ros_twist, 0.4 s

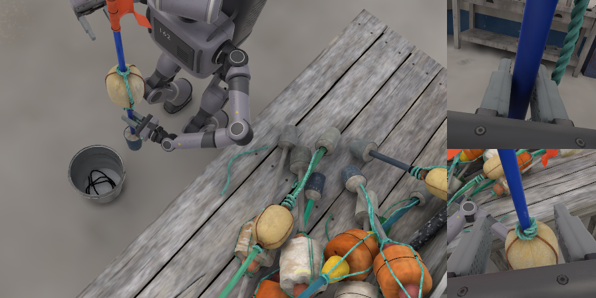R 453 -6 1291, 22 91 -34, 97 -23 -1, 69. L 472 60 835, 18 -98 3, -98 -18 0, 25. Camera 950 760 2450, -36 -18 -91, -66 74 11

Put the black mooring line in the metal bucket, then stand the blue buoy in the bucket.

right_twist: {linear: {x: 0.025, y: 0.168, z: -0.059}, angular: {x: -0.02, y: -0.04, z: 0.00}}
right_gripper: {position: 0.060}
left_twist: {linear: {x: 0.000, y: 0.000, z: 0.000}, angular: {x: 0.00, y: 0.00, z: 0.00}}
left_gripper: {position: 0.000}
